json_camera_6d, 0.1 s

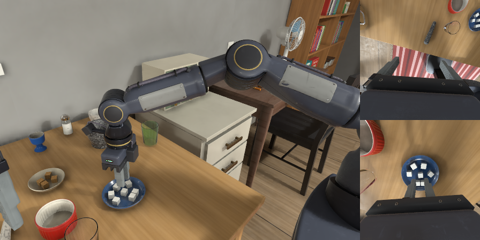R -159 164 649, -4 87 49, 21 -47 86, 21. L -208 122 195, -4 88 48, 55 -38 74, 110. Base. Camera 529, 4 -88 -48
{"right": {"position": [-0.159, 0.164, 0.649], "rotation": [-0.977, -0.134, 0.165, 0.209, -0.468, 0.859], "gripper": 0.021}, "left": {"position": [-0.208, 0.122, 0.195], "rotation": [-0.834, -0.291, 0.468, 0.550, -0.382, 0.743], "gripper": 0.110}, "base": [0.000, 0.000, 0.000]}

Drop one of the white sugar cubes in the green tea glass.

{"right": {"position": [-0.159, 0.164, 0.649], "rotation": [-0.977, -0.134, 0.165, 0.209, -0.468, 0.859], "gripper": 0.021}, "left": {"position": [-0.208, 0.122, 0.195], "rotation": [-0.834, -0.292, 0.467, 0.550, -0.381, 0.743], "gripper": 0.110}, "base": [0.000, 0.000, 0.000]}
